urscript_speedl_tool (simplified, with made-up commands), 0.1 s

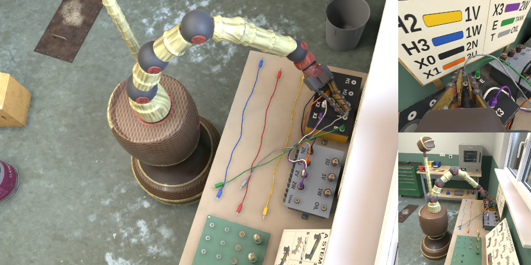R 265 1651 721, 57 49 -66, -77 3 -64, 12. Camera 1788, -15 92 37, 99 17 0

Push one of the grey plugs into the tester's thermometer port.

speedl(in_tool([-0.013, -0.002, 0.013, 0.00, 0.00, 0.00]), a=5)
rq_move(255)
